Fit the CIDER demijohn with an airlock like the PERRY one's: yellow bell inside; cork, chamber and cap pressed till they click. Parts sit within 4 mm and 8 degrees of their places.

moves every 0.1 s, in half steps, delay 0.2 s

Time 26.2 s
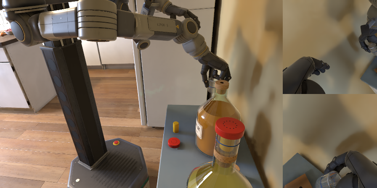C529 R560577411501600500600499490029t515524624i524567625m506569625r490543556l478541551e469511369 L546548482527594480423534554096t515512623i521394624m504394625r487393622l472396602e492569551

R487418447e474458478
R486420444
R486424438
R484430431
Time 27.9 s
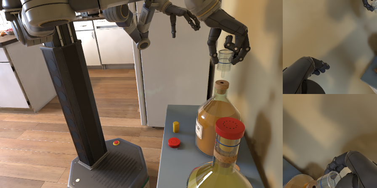C529 R554550379500600500600500491029t515524624i524567625m505569625r490543556l478542551e453501355 L546548482527594480423534555096t515512623i521394624m504394625r487393622l472396602e493569551

R497510501
R496510499
R496508499
R496506499t503535487
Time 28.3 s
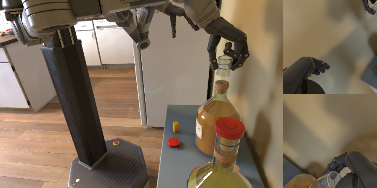C529 R554553379500600501600500490029t515524624i524567625m505569625r490543556l478542551e453503355 L546548482527594480423534555096t515512623i521394624m504394625r487393622l472396602e493569551

hold
hold
hold
R497508501
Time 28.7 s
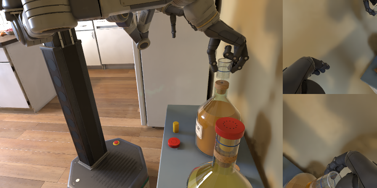C529 R554554379500600501600500490029t514524624i524567625m505569625r490543556l478542551e453503355 L546548482527594480423534555096t515512623i521394624m504394625r487393622l472396602e493569551

R497516501
R498522499
R498522499e506504502
R496522499e506504502
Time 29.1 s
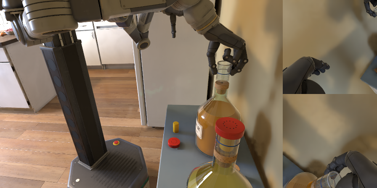C529 R554557379500600500600500490029t514524624i524567625m505569625r490543556l478542551e453505355 L546548482527594480423534555096t515512623i521394624m504394625r487393622l472396602e493569551

R496522499
R496528499
R497532497
R497530497501500504500t505536486i498483494
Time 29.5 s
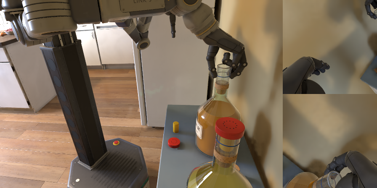C529 R554559379502600500600498490029t514523624i524566625m505568625r490543556l478542551e453505355 L545548482527594480423534554096t515512623i521394624m504394625r487393622l472396602e493569551

hold
hold
R496516499
R496502499
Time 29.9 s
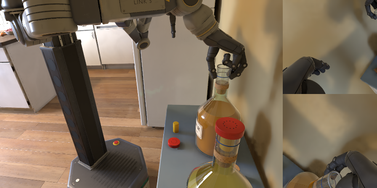C529 R554559379501600500600499490029t515523624i525566625m505567624r490543556l478542551e453506355 L545548482527594480423534554096t515512623i521394624m504394625r487393622l472396602e493569551

R496496499
R496494499
R494492498
hold
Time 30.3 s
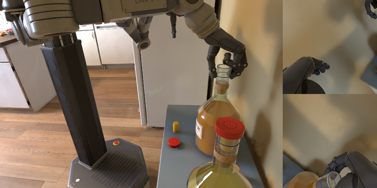C529 R554559379500600501600500491029t515523624i525566625m505567625r490543556l478542551e453505355 L546548481527594480423534555096t515512623i521394624m504394625r487393622l472396602e493569551

R496494501
hold
Rt502528491i497488496m500487495
R496496499t501510498i499496499m500495499
Rt500499500i500501500m500501500
R496498499t500498500i501502500m500502500
Rt500497500i500503500m500503500
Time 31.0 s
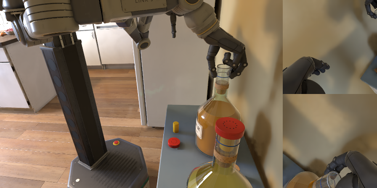C529 R554558379500600500600500491031t515522624i524567625m505568625r490543556l478542551e453505355 L546548482527594480423534554096t515512623i521394624m504394625r487393622l472396602e493569551

Rt500497500i500503500m500504500
Rt500493500i500508500m500508500r500499502l501498502
R497492501t500495500i499507500m501506500r500498506l500499503
R497482501t500498500i499505500r500499504l500499504
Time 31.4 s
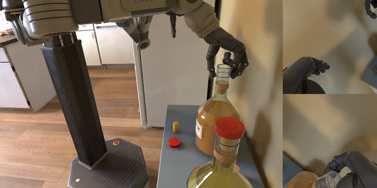C529 R554558379500600501600500490041t515517624i525572625m505574625r490543557l478542551e453505355 L546548482527594480423534555096t515512623i521394624m504394625r487393622l472396602e493569551

R496468501i499502500l500499503
R497460503r500500502l501498504e500478506
R503462516498496499500
R505472535494490498500r500500502l501499503
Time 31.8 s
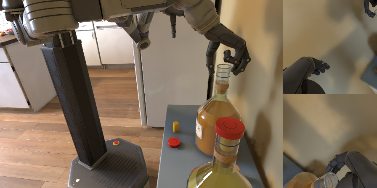C529 R554553379500600501600500490048t515515624i524577625m506578625r490541561l478540556e453502355 L546548481527594480423534555096t515512623i521394624m504394625r487393622l472396602e493569551

R485492554493484495500r500500502
R459514562491480495500r500500502
R439536555489478494500r500500502e473496480
R428554543489476496500e466498475
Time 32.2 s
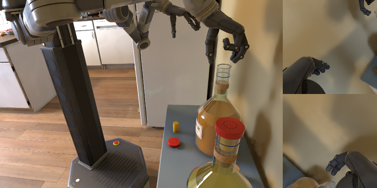C529 R552550388502600497600498500048t515515624i524578625m506578625r490541564l479538559e453500356 L546548482527594480423534554096t515512623i521394624m504394625r487393622l472396602e493569551

R428566530489476496500r500499501e467512474
R432574525489476496500r500499501e471520475
R438582521489474494500e476526479
R445586517489474494500e479534480
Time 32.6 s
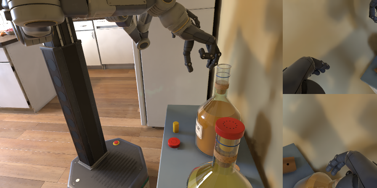C529 R538562397507599488598495518048t515515624i524578625m506578625r490541566l479538559e445501350 L546548482527594480423534554096t515512623i521394624m504394625r487393622l472396602e493569551

R451590513491476497500e485546482
R459592509489476496500e492554487
R468596508489476496500e495562490
R475596506489476494500e496566492
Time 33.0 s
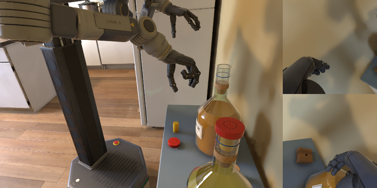C529 R527582400514597482593494537048t515515624i524578625m506578625r490540566l479538559e442511347 L546548482527594480423534555096t515512623i521394624m504394625r487393622l472396602e493569551

R482586502491478495500
R487572502491482497500
R491554501492486497500
R496536501496490499500
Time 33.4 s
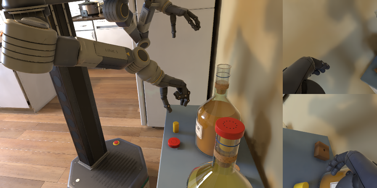C529 R523603401521595476584495554048t515515624i524578625m506578625r490540566l479538559e441524346 L546548481527594480423534555096t515512623i521394624m504394625r487393622l472396602e493569551

R498516499
hold
hold
R498514499501500498500
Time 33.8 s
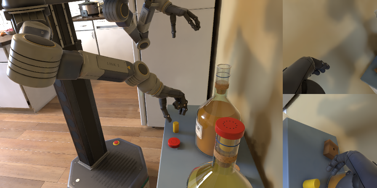C529 R522608401522594476582495558048t515515624i524578625m506578625r490540566l479538559e441527346 L546548481527594480423534555096t515512623i521394624m504394625r487393622l472396602e493569551

R499528497
R499534497
R498532499
R497524501
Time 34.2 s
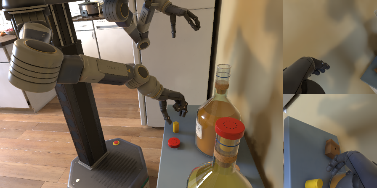C529 R523613401523594476582495558048t515515624i524578625m506578625r490540566l479538559e440532347 L546548481527594480423534555096t515512623i521394624m504394625r487393622l472396602e493569551

R497514501
R498506499
R498502499
hold
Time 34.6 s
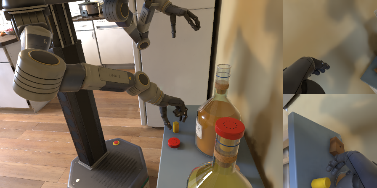C529 R523617401523594476582495558048t515515624i524578625m506578625r490540566l479538559e440536347 L546548482527594480423534555096t515512623i521394624m504394625r487393622l472396602e493569551

hold
Rt500505500i500496500m500496500
Rm500495500
Rt500505500i500496500m500495500
Rt500504500i500496500m500495500
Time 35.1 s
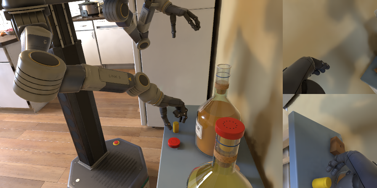C529 R523617401523594476582495558041t515518624i524575625m506575625r490540566l479538559e440536347 L546548482527594480423534555096t515512623i521394624m504394625r487393622l472396602e493569551

Rt500504500i500496500m500495500
Rt500504500i500496500m500495500
Rt500504500i500496500m500495500
Rt500504500i500496500m500495500
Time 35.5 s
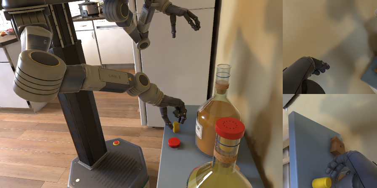C529 R523617401523594476582495558031t515523624i524570625m506568625r490540566l479538559e440536347 L546548482527594480423534555096t515512623i521394624m504394625r487393622l472396602e493569551

Rt500505500i500496500m500495500
Rt500505500i500496500m500495500
Rt500505500i500496500m500495500
Rt500505500i500496500m500495500
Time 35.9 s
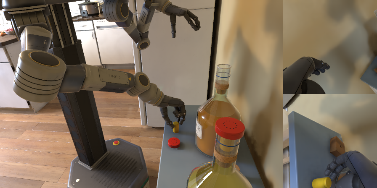C529 R523617401523594476582495558020t515528625i524565625m506562625r490540566l479538559e440536347 L546548482527594480423534555096t515512623i521394624m504394625r487393622l472396602e493569551

Rt500499500i500496501m500500499
Rt500503499i500499500m500498499
Rt500508498i500499499m500496498r500500499l500501500
Rt501514496i499497498m500494498r500500497l500501498
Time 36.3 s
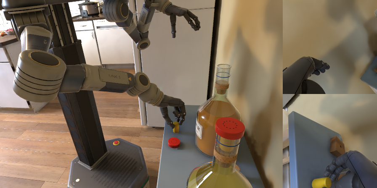C529 R523617401523594476582495558018t515528625i524562626m506561625r490540566l479538559e440536347 L546548482527594480423534555096t515512623i521394624m504394625r487393622l472396602e493569551

R497498501t501515496i499495498m500493498l501500497
R497488501t501513496i499494498m500493497r500500497l501500497
R498476499r500500497l501500498e506470496
R500460500r500500497l500500498e508456494
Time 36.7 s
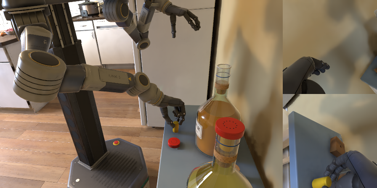C529 R522616401523594476582495558014t515532624i524562625m506560626r490540563l479539556e440536347 L546548481527594480423534555096t515512623i521394624m504394625r487393622l472396602e493569551

R500444500r500500497l500500498
R500428500
R501416498r500501497l500501498
R504406495
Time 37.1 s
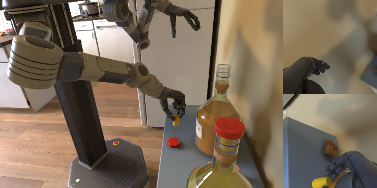C529 R523605401523594476582494558014t515532624i524562625m507560625r490540559l479539554e441524346 L546548481527594480423534555096t515512623i521394624m504394625r487393622l472396602e493569551

R506398494e504388514
R511396493r499501499l500501499e497382520
R514396490e490398524
R517398487e480442510
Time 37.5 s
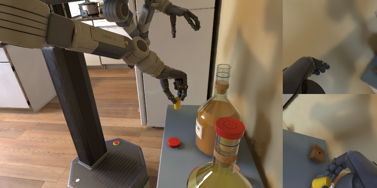C529 R525580399523594476581494558014t515532624i524562625m507560625r490541557l479541552e441501348 L546548482527594480423534554096t515512623i521394624m504394625r487393622l472396602e493569551

R522400485r500501499l500501499e476496490
R526404479e484526484
R530406474e494516492
R538410471e507496505
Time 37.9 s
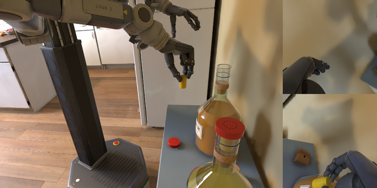C529 R530561396523594476582494558014t515532624i524562625m507560625r490542556l478542551e436496347 L546548482527594480423534554096t515512623i521394624m504394625r487393622l472396602e493569551

R545414469
R553424463
R562436456
R562462456e544510520
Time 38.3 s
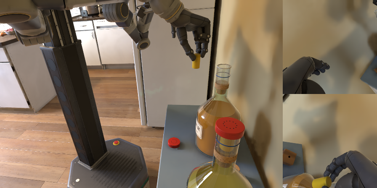C529 R540543389523594476582495558014t515532624i524562625m507560625r490542556l478542551e439496349 L546548482527594480423534554096t515512623i521394624m504394625r487393622l472396602e493569551

R554486462e540512518
R535500472
R520504484498500499500
R507504492
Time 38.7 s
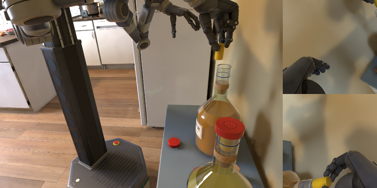C529 R552538380523595476582495558014t515532624i524562625m507560625r490542556l478542551e447499352 L546548481527594480423534554096t515512623i521394624m504394625r487393622l472396602e492569551

hold
hold
hold
R497508497504500495500
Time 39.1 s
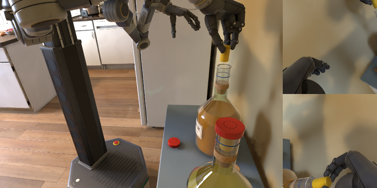C529 R553539379523594476581495558014t515532624i524562625m507560625r490542556l478542551e448500353 L546548482527594480423534554096t515512623i521394624m504394625r487393622l472396602e492569551

R496516492507500492500
R496524494506500494500
R496526499
R497528501
R497524501
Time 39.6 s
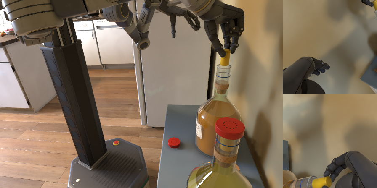C529 R553544378526594479581490558014t515532624i524562625m507560625r490542556l478542551e446504350 L546548481527594480423534555096t515512623i521394624m504394625r487393622l472396602e492569551

R497520501e502504501
R498514499
R498506499
hold
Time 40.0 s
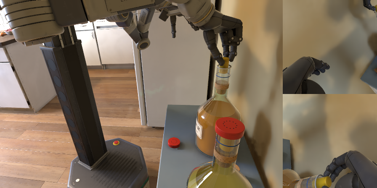C529 R554548379526594479581490557014t515532624i524562625m507560625r490542556l478542551e446506350 L546548482527594480423534555096t515512623i521394624m504394625r487393622l472396602e493569551

hold
R497502501t501506499i499497499m500496499
Rt500499500i500499500m500499500
Rt500498500i500502500m500501500
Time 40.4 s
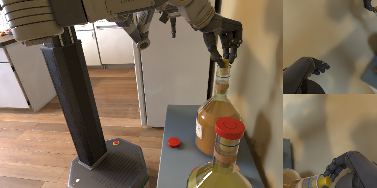C529 R554549379526594479581490557015t515531624i524562625m507560625r490542556l478542551e446506350 L546548482527594480423534555096t515512623i521394624m504394625r487393622l472396602e493569551

R496500499t500497500i500503500m500503500
R490490499502502501500t501496500i500504500m500504499
R481480500502506501500t501491500i500508500m500510499r500499502l500499501
R458478504504514501500t500484500i500515500m500517499r500497503l500500503
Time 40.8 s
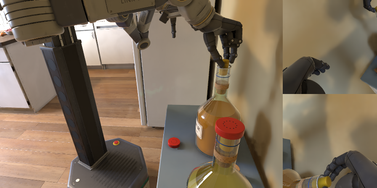C529 R553548379526594480582490557021t515529624i524565625m507564626r490542556l478542551e446505350 L546548482527594480423534554096t515512623i521394624m504394625r487393622l472396602e493569551

R433488509508522503500t500485500i500514500m500516500r500499506l500499503
R418514510509526503500r500500504l501498506
R416538509511530506500t500496500r500500503e443486480
R425560508511532506500r500500502l500500503e457504483
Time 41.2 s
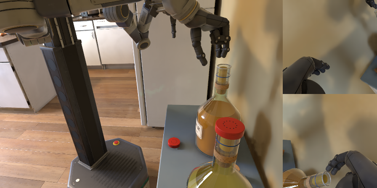C529 R541547380522596480589489544053t515513624i524581625m507581625r490540562l478540555e435499346 L546548482527594480423534555096t515512623i521394624m504394625r487393622l472396602e493569551

R438578508511532506500r500500502l500500502e474532483
R451586508511532506500r500500502e488544485
R460590505511532504500r500500502
R467594503511532504500r500500502
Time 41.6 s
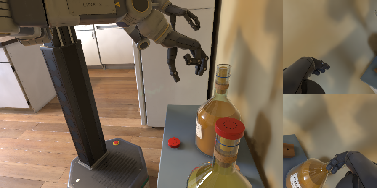C529 R526563382513598484597490520055t515511624i524581625m507582625r490540564l478539559e428504343 L546548481527594480423534555096t515512623i521394624m504394625r487393622l472396602e493569551

R474598502511532506500
R480600502511532506500e517570500
R484600503511532504500e516572503 Le502500501
R487600500511532504500e513574507
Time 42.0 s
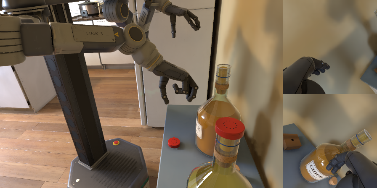C529 R521585383506599490600493496055t515511624i524581625m507582625r490540566l478539559e430518341 L546548481527594480423534555096t515512623i521394624m504394625r487393622l472396602e493569551

R490598499509532505500
R494588500509528505500
R496572501508524503500
R496552499504518501500e508540513
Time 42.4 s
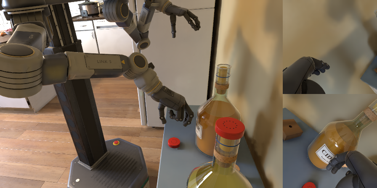C529 R519608383501600498595499470055t515511624i524581625m507582625r490540566l478539559e433534344 L546548481527594480423534554096t515512623i521394624m504394625r487393622l472396602e493569551

R498534499504510501500e507520509
R498516499502504501500
R498504499500502500500
hold
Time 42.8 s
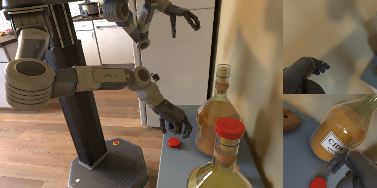C529 R518615383500600500593500464055t515511624i524581625m507582625r490540566l478539559e434540346 L546548482527594480423534554096t515512623i521394624m504394625r487393622l472396602e493569551

hold
R497514501
R497530501
R497536501
R498534499
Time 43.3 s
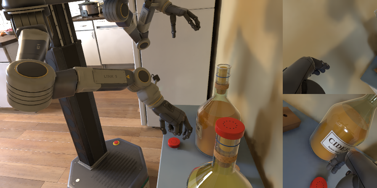C529 R518617383500600500593500463055t515511624i524581625m507582625r490540566l478539559e434543347 L546548482527594480423534555096t515512623i521394624m504394625r487393622l472396602e493569551

R498526499
R497516501
hold
hold
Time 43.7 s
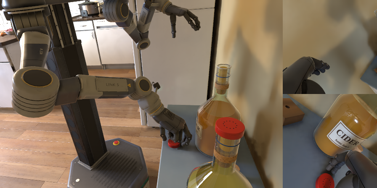C529 R518624383500600500593500463055t515511624i524581625m507582625r490540566l478539559e434547348 L546548481527594480423534555096t515512623i521394624m504394625r487393622l472396602e493569551

hold
R498500499t500505500i500495500m500495500
Re504494499
Rt500505500i500495500m500495500
Rt500504500i500495500m500495500
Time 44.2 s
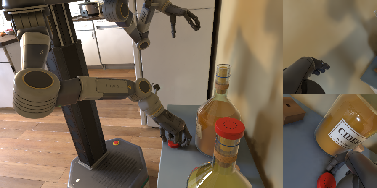C529 R518624383500600500593500463051t515514624i524579625m507580625r490540566l478539559e434546348 L546548481527594480423534555096t515512623i521394624m504394625r487393622l472396602e493569551

Rt500504500i500495500m500495500
Rt500504500i500495500m500495500
Rt500499500i500495500m499500500
Rt500506499i499498499m500497499
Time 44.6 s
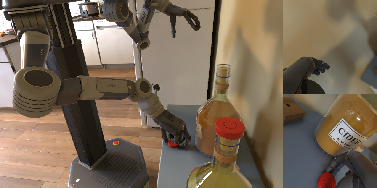C529 R518624383500600500593500463041t515518624i524573625m507574625r490540566l478539559e434546348 L546548481527594480423534555096t515512623i521394624m504394625r487393622l472396602e493569551

Rt501521496i499492498m500491497r500500498l501500498
Rt503534490i498486496m500485495r500500497
R498492499t503536488i498483496m499483494r500500497l501500497
R498482499t504536488i498481495m499481494r500500497
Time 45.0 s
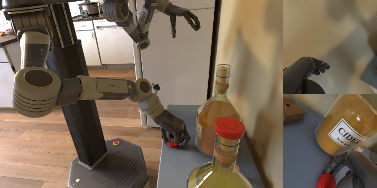C529 R518624383500600500593500463037t515520624i524571625m507573625r490540565l479539558e434546348 L546548481527594480423534555096t515512623i521394624m504394625r487393622l472396602e493569551

R499468496r500500497l500500498
R497454490r500500497l500500498
R497438484r500500497l500500498e493458483
R498422480e492444480
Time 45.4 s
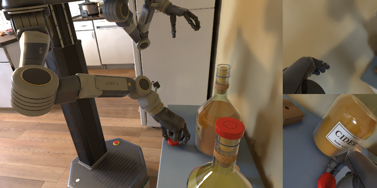C529 R518619383500600500593500463036t515521624i524571625m506572625r490540561l479540555e433543346 L546548481527594480423534555096t515512623i521394624m504394625r487393622l472396602e493569551

R502410482r500501497l500501498e493440483
R505402480e491436484
R508398484e497438490
R512396485r499501499l500501499e498436493
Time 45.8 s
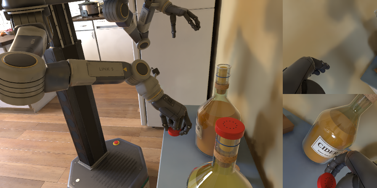C529 R519599378500600500593500463036t515520624i525570625m506572625r490541558l479540553e431530342 L546548481527594480423534555096t515512623i521394624m504394625r487393622l472396602e493569551

R517396487e503442497
R522396491e509444503
R527400495t504536487r500502499l500501499e516446508
R534402499e525452513
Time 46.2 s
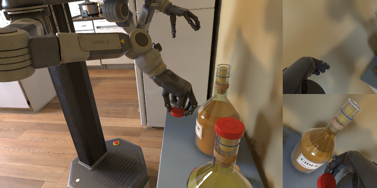C529 R522579375500600500593500463036t515520624i525570625m506572625r490541557l478541552e432517342 L546548481527594480423534554096t515512623i521394624m504394625r487393622l472396602e492569551

R541402504e532456518
R548408508e541462523
R557418513e551466530
R564430516e559472538
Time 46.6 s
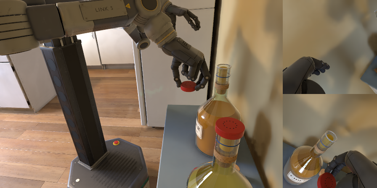C529 R531557375500600500593500463035t515521624i525571625m506572625r490543556l478542551e438507346 L546548481527594480423534555096t515512623i521394624m504394625r487393622l472396602e493569551

R567448515e560482540
R568470511e559492542
R559488508
R541502504
